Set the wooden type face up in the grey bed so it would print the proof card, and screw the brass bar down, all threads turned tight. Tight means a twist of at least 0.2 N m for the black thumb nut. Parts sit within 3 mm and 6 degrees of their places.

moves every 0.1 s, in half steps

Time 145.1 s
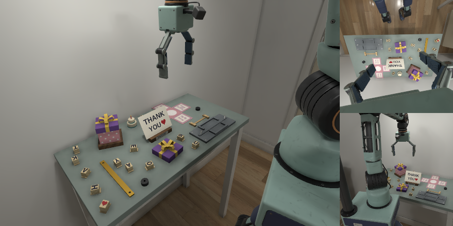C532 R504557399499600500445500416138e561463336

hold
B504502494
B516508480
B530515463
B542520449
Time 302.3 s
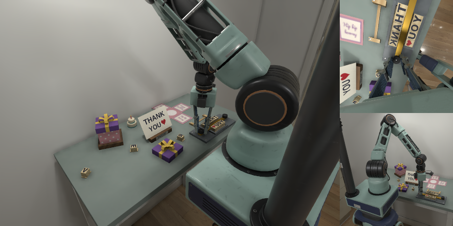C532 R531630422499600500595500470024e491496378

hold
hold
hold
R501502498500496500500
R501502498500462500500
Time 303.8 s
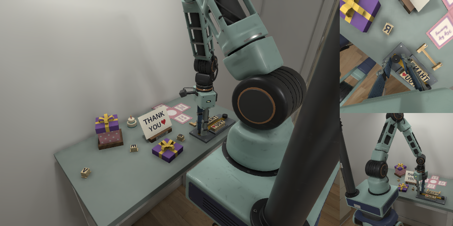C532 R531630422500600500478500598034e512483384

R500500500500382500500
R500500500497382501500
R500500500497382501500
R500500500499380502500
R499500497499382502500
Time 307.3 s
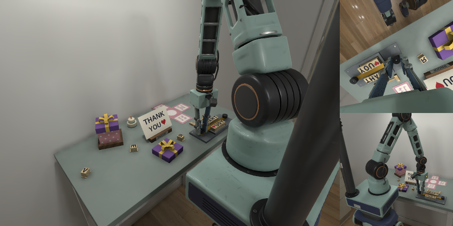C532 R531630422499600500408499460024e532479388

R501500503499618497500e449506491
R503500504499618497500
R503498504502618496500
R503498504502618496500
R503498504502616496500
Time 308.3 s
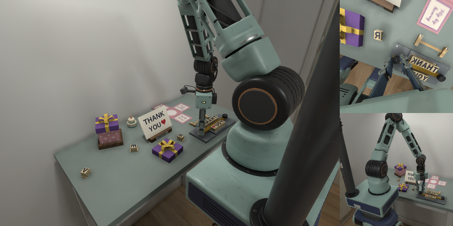C532 R530630422499600500515500599024e508485383

R505498503502620496500
R505498503502618496500
R505498503501618498500
R505498503501618498500e450530485
R504498502499618497500
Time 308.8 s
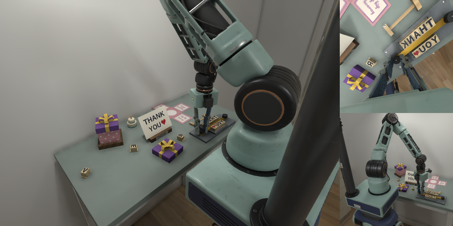C532 R531630422499600500598501518024e496492380

R503496504499616497500
R503496504502582496500
R503496504502536496500
hold
hold
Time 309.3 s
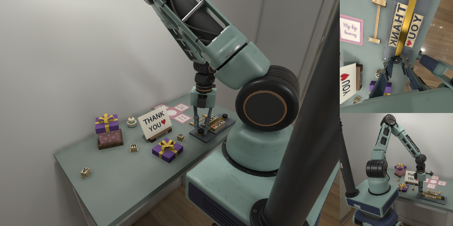C532 R531630422499600500595501470024e490496378

R503496504501498498510
hold
hold
hold
R501502498498498499500
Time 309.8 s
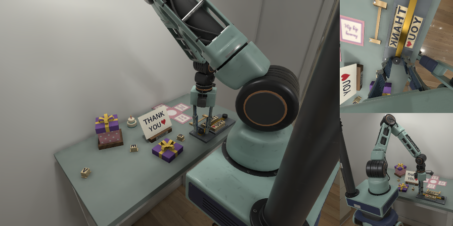C532 R531630423500600500595500470034e490496378

R501502498498464499500
R501502498500416500500
R501500498499390502500
R501500498497384501500
R500500500498384499500
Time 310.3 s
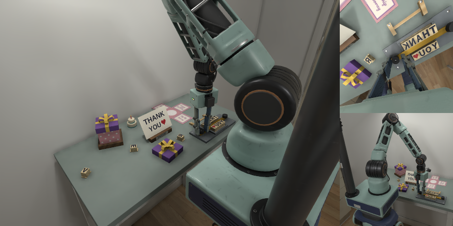C532 R531630422500600500590500543034e498491380

R500500500500384500500e536478508
R500500500499384502500
R501500498497384501500
R500500500500382500500
R498500499499382502500
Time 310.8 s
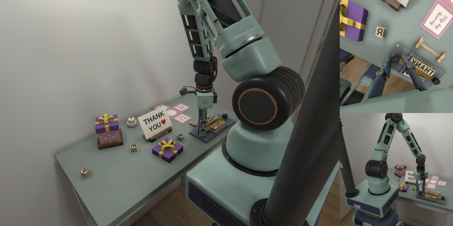C532 R531630422500600500491500600034e509485383

R500500500497384501500
R500500500500384500500
R499500497499384502500
R501500498499384502500
R501500503499384502500
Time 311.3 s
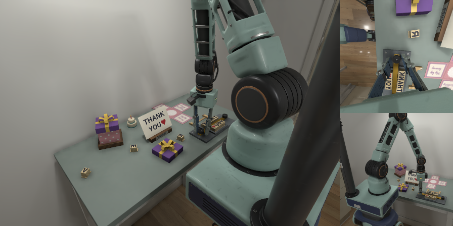C532 R531630422500600500407500536034e521481386

R500500500497384501500
R498500499498384499500
R498500499500382500500
R500500500499386502500
R500500500499384502500
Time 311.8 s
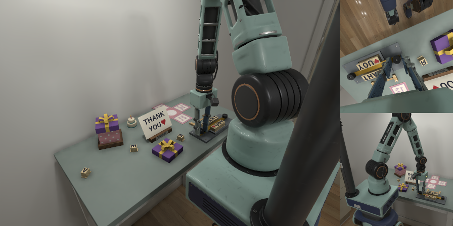C532 R531630422500600500426500433034e531479388

R500502500499382502500
R501502498499384502500e530500507
R500502500499384502500
R498502499498384499500
R498502499500384500500
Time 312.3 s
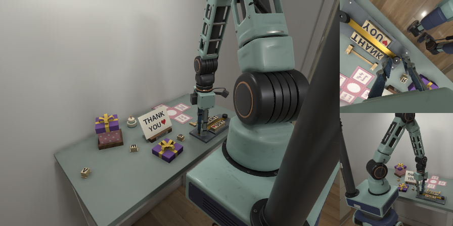C532 R531630422500600500516500401035e540479390

R498502499499386502466
R500500500499420502500
R500500500500466500500
R500500500
hold
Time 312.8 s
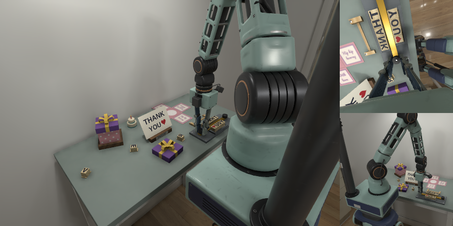C532 R531630422500600500568500427024e545480391

hold
hold
R500500500500534500500
R501500498500582500500
R500500500500608500500
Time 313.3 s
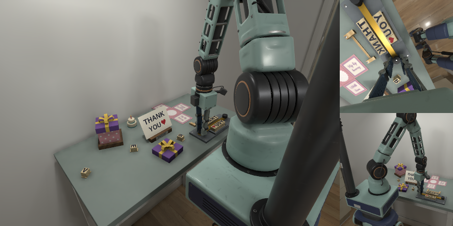C532 R531630422500600500534500406024e543479390

R500500500500614500500
R502500501498614499500
R502500501498614499500
R502500501499614497500
R502500501499614497500
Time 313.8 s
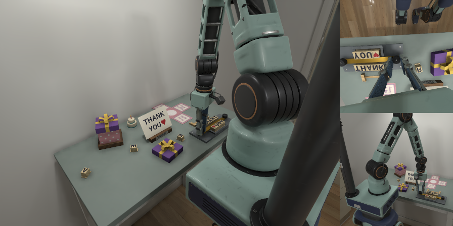C532 R531630422500600500434500425024e534479389

R502500501501614498500
R502500501501614498500
R502500501501612498500
R504500502501612498500
R504500502501614498500
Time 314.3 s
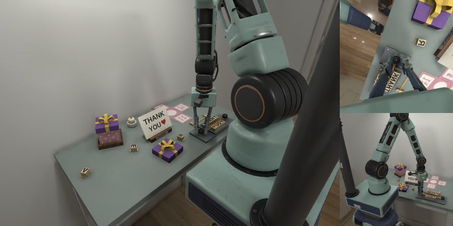C532 R531630422500600500401500513024e525480387

R504500502501612498500e450512490
R504500502501614498500
R504500502501612498500
R504500502500614496500
R504500502500614496500
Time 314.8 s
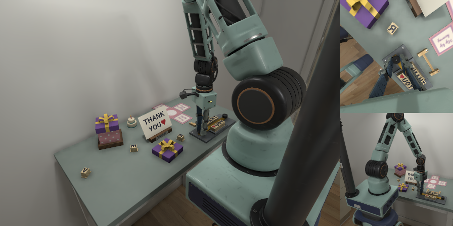C532 R531630422499600500464500593024e513483384

R504500502501612498500
R504500502501612498500
R504500502501614498500
R503500504501612498500
R505500504499612497500
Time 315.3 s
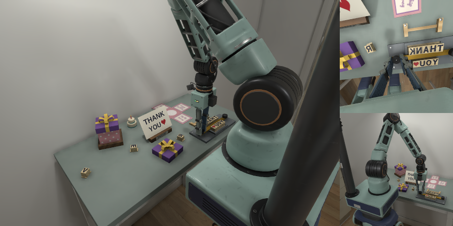C532 R531630422499600500565501576024e502488381

R503500504499614497500
R503500504501604498500
R503500504501592498500
R503500504501576498500
R503500504501564498500
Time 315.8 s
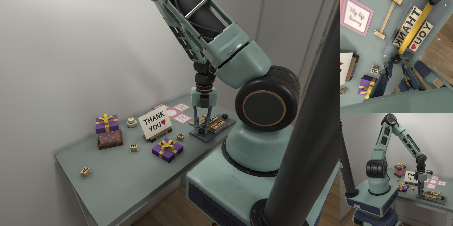C532 R531630422499600499600501496024e493494379

R503500504501552498500e477516493
R504500502501544498500
R503500499501528498500
R503500499501512498500
hold
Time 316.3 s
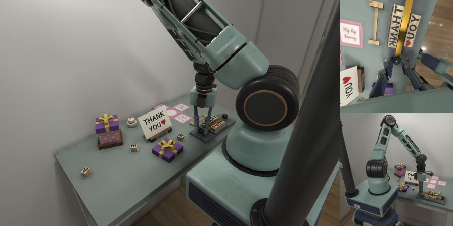C532 R531630423500600500593500464025e490497378

hold
hold
R501500498498502499510
R501500498498502499509
hold
R500500500500500500500
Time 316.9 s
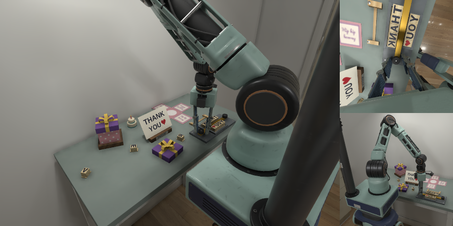C532 R531630422500600500593500463034e489497378

hold
R500486500
R500468500500500500536
R504446502500490500500
R513424506500478500500
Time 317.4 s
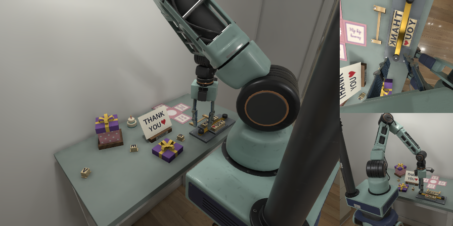C532 R532621423500600500595500469054e491493374

R527416513500456500500
R542418520500432500500
R549428523498424499500
R547434522498426499500
R537450515498442499500
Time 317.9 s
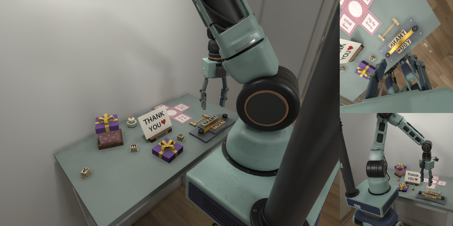C532 R543601428500600500596500529070e505479368

R524468509498460499500
R514484507500478500500
R505494504
hold
hold
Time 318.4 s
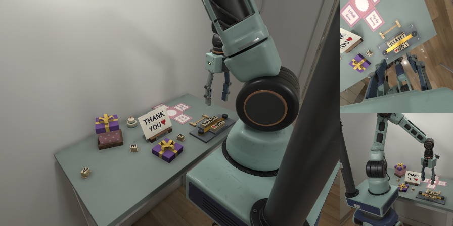C532 R546598429500600500591500542070e510476368

hold
hold
hold
hold
hold
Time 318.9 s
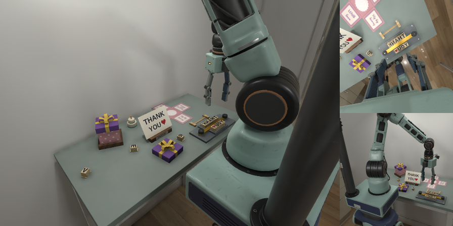C532 R546598429500600500591500541070e509476368

hold
hold
hold
hold
hold
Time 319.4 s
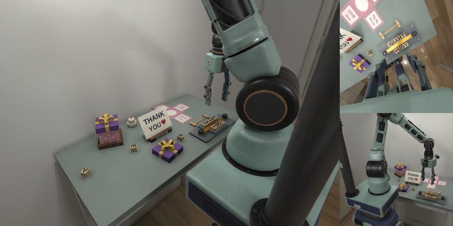C532 R546598429500600500591500541070e509476368

done
